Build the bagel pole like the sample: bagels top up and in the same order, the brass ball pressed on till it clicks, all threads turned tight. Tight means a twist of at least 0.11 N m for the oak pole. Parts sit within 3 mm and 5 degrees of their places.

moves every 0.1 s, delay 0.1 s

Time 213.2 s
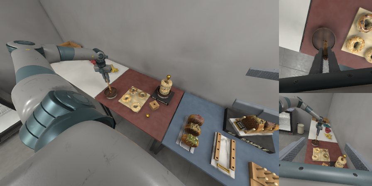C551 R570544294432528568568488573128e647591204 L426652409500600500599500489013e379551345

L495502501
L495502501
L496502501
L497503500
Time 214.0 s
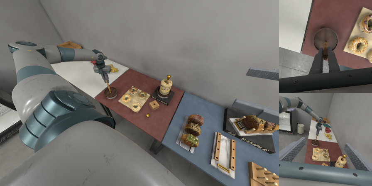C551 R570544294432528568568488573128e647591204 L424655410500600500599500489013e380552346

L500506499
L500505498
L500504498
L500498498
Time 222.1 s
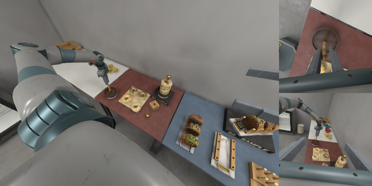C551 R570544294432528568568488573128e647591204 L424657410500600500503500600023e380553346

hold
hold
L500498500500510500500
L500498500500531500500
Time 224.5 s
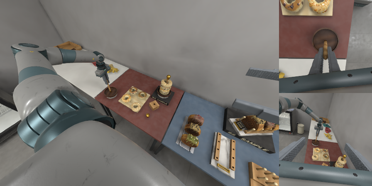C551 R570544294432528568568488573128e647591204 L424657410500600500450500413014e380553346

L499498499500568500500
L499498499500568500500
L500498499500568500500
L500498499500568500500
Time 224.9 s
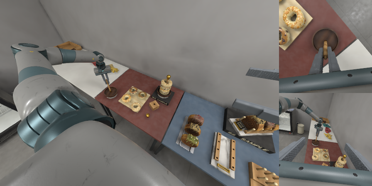C551 R570544294432528568568488573128e647591204 L424658410500600500403500474014e380553346

L500498499501558500500
L500498499501538500500
hold
L500498499
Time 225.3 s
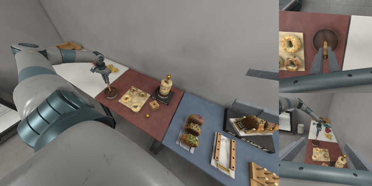C551 R570544294432528568568488573128e647591204 L424658410500600500410500543014e380553346

L500498499500501500500
hold
hold
L500498499500500500510
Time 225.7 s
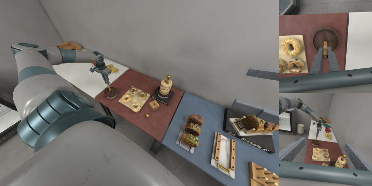C551 R570544294432528568568488573128e647591204 L424658410500600500411500546014e380553346

hold
L500499498500497500500
L500499498500479500500
L500499498500456500500
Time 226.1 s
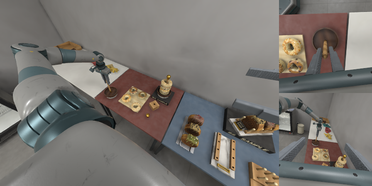C551 R570544294432528568568488573128e647591204 L424658410500600500408500540024e380553346

L500498498500439500500
L500498498500431500500
L500498498500429500500
L500499499500429500500
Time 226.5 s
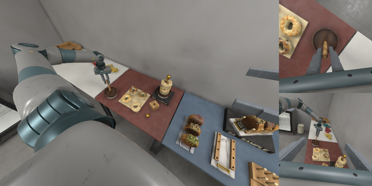C551 R570544294432528568568488573128e647591204 L424657410500600500403500478024e380553346

L500499499500429500500
L500499499500429500500
L500498498500428499500
L500498498500428499500
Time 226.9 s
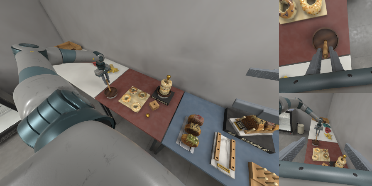C551 R570544294432528568568488573128e647591204 L424658410500600500460500408024e380554346

L500498498500428500500
L500499499500428500500
L501499499500429500500
L500499499500429500500
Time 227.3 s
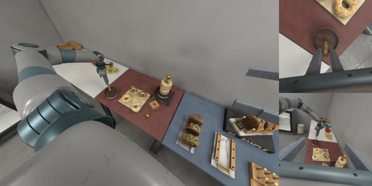C551 R570544294432528568568488573128e647591204 L424657410500600500541500409024e380553346

L500499498500429500500
L500499498500428500500
L500498498500428500500
L500498498500428500500
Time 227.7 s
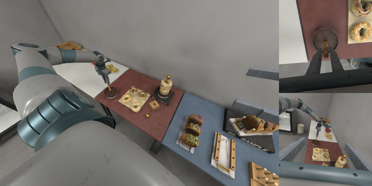C551 R570544294432528568568488573128e647591204 L424658410500600500591500459024e380553346

L500498498500428500500
L500499499500429500500
L500499499500429500500
L500499499500429500500
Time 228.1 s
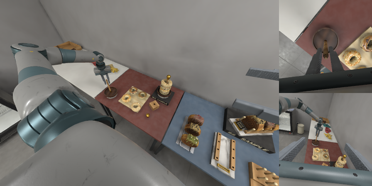C551 R570544294432528568568488573128e647591204 L424657410500600500592500540024e380553346

L500498498500428500500
L500498498500428500500
L500498498500428500500
L500498499500429500500
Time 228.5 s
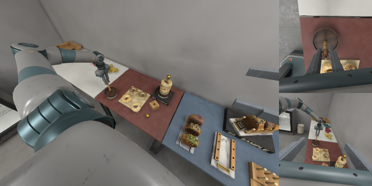C551 R570544294432528568568488573128e647591204 L424657410500600500522500598024e380553346

L500498499500429500500
L500499499500431500500
L500499498500449500500
L500499498500471500500
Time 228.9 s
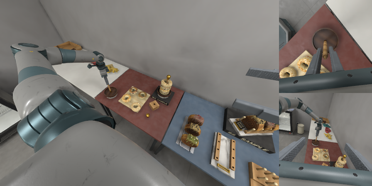C551 R570544294432528568568488573128e647591204 L424658410500600500447500585024e380553346

hold
hold
hold
hold
L500498499500501500476
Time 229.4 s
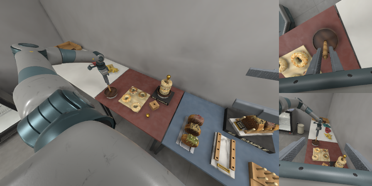C551 R570544294432528568568488573128e647591204 L424657410500600500439500579024e380553346

hold
hold
L500498499
L500498499500510500500
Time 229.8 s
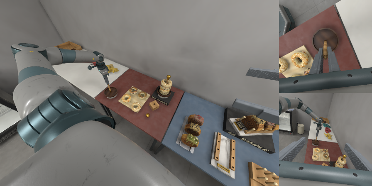C551 R570544294432528568568488573128e647591204 L424658410500600500440500580013e380553346

L500498499500532500500
L500498499500553500500
L500498499500566500500
L500498499500570500500
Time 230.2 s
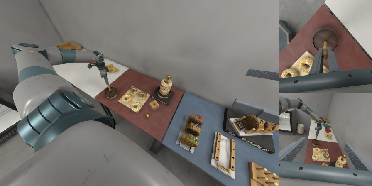C551 R570544294432528568568488573128e647591204 L424658410500600500484500599013e380554346

L500498499500571500500
L500498498501571500500
L500498498501571500500
L500498498501572500500
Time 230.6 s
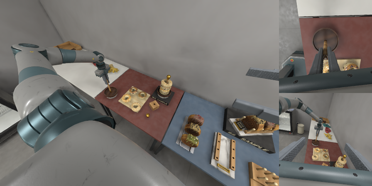C551 R571544294432528568568488573128e647591204 L424658410500600500562500578013e380553346

L500498498500572500500
L500498498500572500500
L500498498500571500500
L500498498501571500500
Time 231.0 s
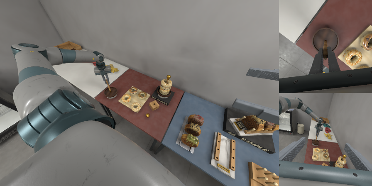C551 R570544294432528568568488573128e647591204 L424658410500600500599500517013e380554346

L500498498501572500500
L500499498500572500500
L499499498500572500500
L499499498500571500500
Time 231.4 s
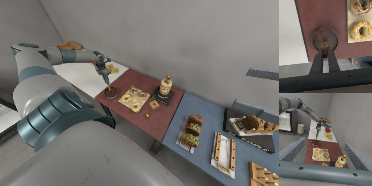C551 R570544294432528568568488573128e647591204 L424658410500600500572500431013e380554346

L499498498500571500500
L499499498500572500500
L499499499500572500500
L499499499500572500500
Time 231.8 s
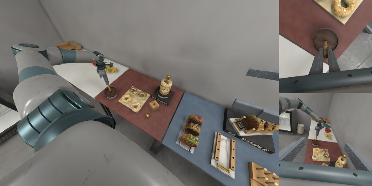C551 R570544294432528568568488573128e647591204 L424658410500600500508500400013e380554346

L499499499500571500500
L499499499501571500500
L499499499500572500500
L499499499500572500500
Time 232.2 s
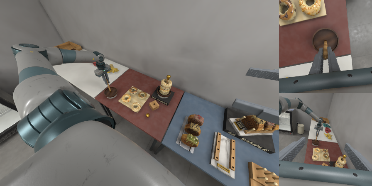C551 R570544294432528568568488573128e647591204 L424658410500600500432500427013e380554346

L499499499500572500500
L499499499500571500500
L499499499500571500500
L500499499500561500500
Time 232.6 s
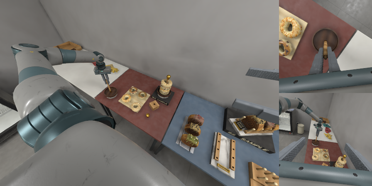C551 R570544294432528568568488573128e647591204 L424658410500600500400500502013e380554346

L500498499500540500500
hold
hold
hold
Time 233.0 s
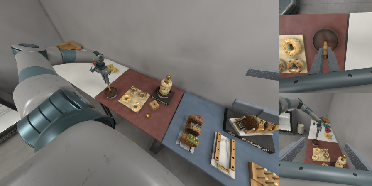C551 R570544294432528568568488573128e647591204 L424658410500600500411500545013e380554346

hold
L500498499500500500510
hold
hold
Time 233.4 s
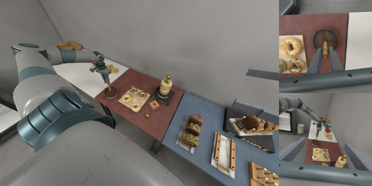C551 R570544294432528568568488573128e647591204 L424658410500600500411500545023e380554346

hold
L500499498500497500500
L500499498500479500500
L500499499500457500500
L500499499500439500500
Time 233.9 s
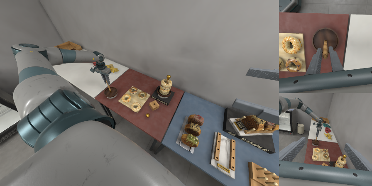C551 R570544294432528568568488573128e647591204 L424658410500600500406500534023e380554346

L500499499500431500500
L500498498500429500500
L500498498500429500500
L500498498500429500500
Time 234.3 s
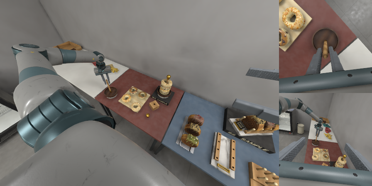C551 R570544294432528568568488573128e647591204 L424658410500600500409500458023e380554346

L500499498500428500500
L500499499500428500500
L500499499500428500500
L500498499500429500500
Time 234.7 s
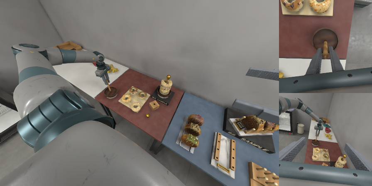C551 R570544294432528568568488573128e647591204 L424658410500600500470500405023e380554346

L500498498500429500500
L500499498500428500500
L500499498500428500500
L500499498500428500500
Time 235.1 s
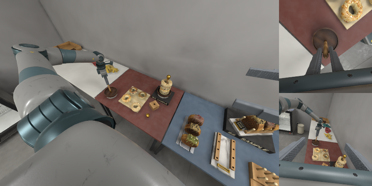C551 R570544294432528568568488573128e647591204 L424658410500600500559499419023e380554346

L500498498500429500500
L500498499500429500500
L500498499500429500500
L500499499500428500500
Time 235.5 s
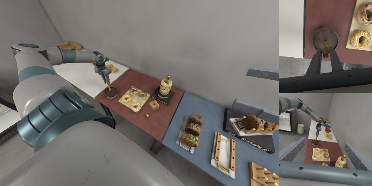C551 R570544294432528568568488573128e647591204 L424658410501600500598499479023e380554346

L500499498500428500500
L500499498500428500500
L500498498500429500500
L500498498500429500500
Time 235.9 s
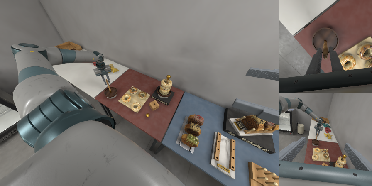C551 R570544294432528568568488573128e647591204 L424658410501600500581499558023e380553346

L500498499500428500500
L500499499500428500500
L500499499499428500500
L500499498499429500500
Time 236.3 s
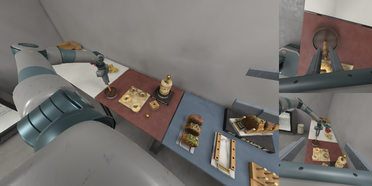C551 R570544294432528568568488573128e647591204 L424658410501600500501500600023e380553346

L500498498500431500500
L500498498500449500500
hold
hold
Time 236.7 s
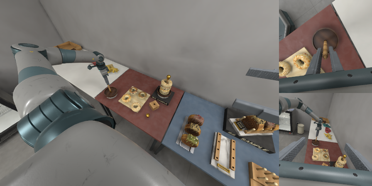C551 R570544294432528568568488573128e647591204 L424658410500600500441500581023e380553346

hold
hold
L500499499500500500500
L500499499500500500476
hold
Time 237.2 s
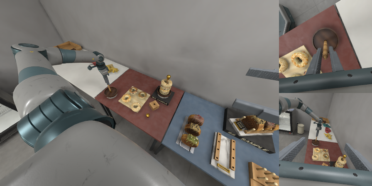C551 R570544294432528568568488573128e647591204 L424658410501600500440500580014e380554346

hold
hold
L499498499500510500500
L499498499500532500500
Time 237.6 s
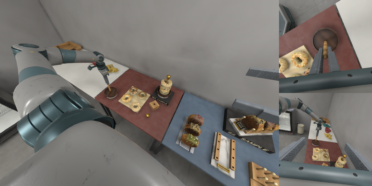C551 R570544294432528568568488573128e647591204 L424658410500600500440500580014e380554346

L499498499500553500500
L500498499501566500500
L500498499501570500500
L500498499501571500500
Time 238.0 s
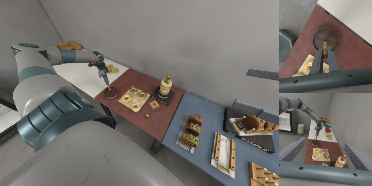C551 R570544294432528568568488573128e647591204 L424658410501600500505500600014e380554346

L500498499501571500500
L500498499501571500500
L500498499501572500500
L500498499501572500500
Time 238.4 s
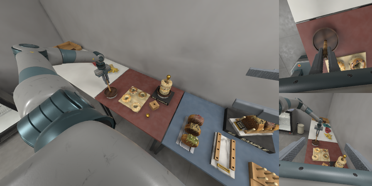C551 R570544294432528568568488573128e647591204 L424658410500600500570500572014e380554346

L500498499501572500500
L500498499501571500500
L500498499501571500500
L500498499501572500500
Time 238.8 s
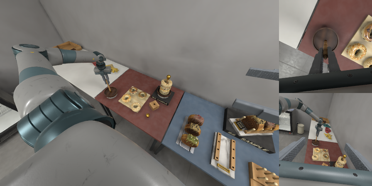C551 R570544294432528568568488573128e647591204 L424658410500600500600500497014e380554346

L500498499501572499500
L500498499501572499500
L500498499501571499500
L500498499501571499500
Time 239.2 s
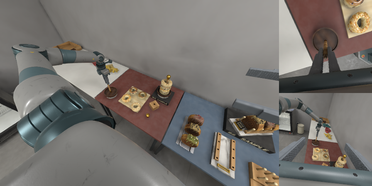C551 R570544294432528568568488573128e647591204 L424658410500600500556500417014e380554346

L500498499501572500500
L500498499500572500500
L500498499500572500500
L500498498500571499500
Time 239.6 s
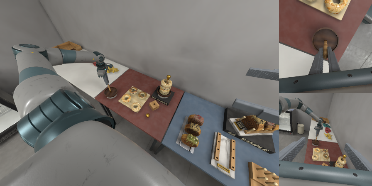C551 R570544294432528568568488573128e647591204 L424658410500600500477500403014e380554346

L500498498500571499500
L500498498500571500500
L500499498500572500500
L500498498500572500500
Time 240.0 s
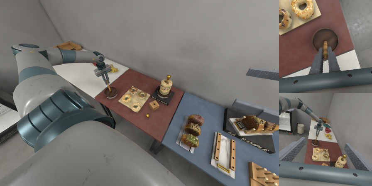C551 R570544294432528568568488573128e647591204 L424658410500600500418500443014e380554346

L499498499500572500500
L499498499500572500500
L500498499500561500500
L500498498500539500500
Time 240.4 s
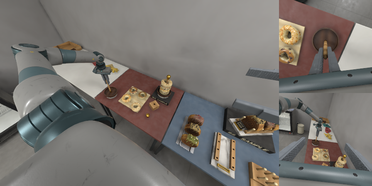C551 R570544294432528568568488573128e647591204 L424658410500600500402500522014e380554346

hold
L500498499500506500500
hold
hold
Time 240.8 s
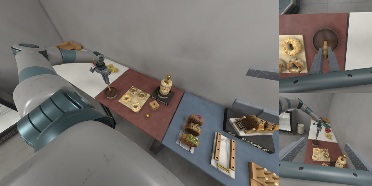C551 R570544294432528568568488573128e647591204 L424658410500600500411500545014e380554346

L499498499500500500510
hold
hold
hold
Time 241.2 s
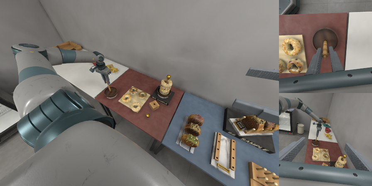C551 R570544294432528568568488573128e647591204 L424658410500600500411500545024e380554346

L501499498500497500500
L501499498500479500500
L500499498500457500500
L500499498500439500500
L500499498500431500500
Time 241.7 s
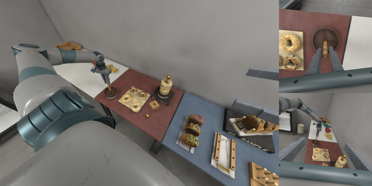C551 R570544294432528568568488573128e647591204 L424658410500600500404500526024e380554346

L500498498500429500500
L500498498500429500500
L500498498500429500500
L500499498500428499500
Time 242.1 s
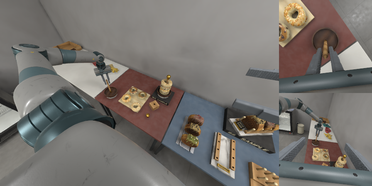C551 R570544294432528568568488573128e647591204 L424658410500600500414500449024e380554346

L500499498500428499500
L500499498500428500500
L500498499500429500500
L500498499500429500500
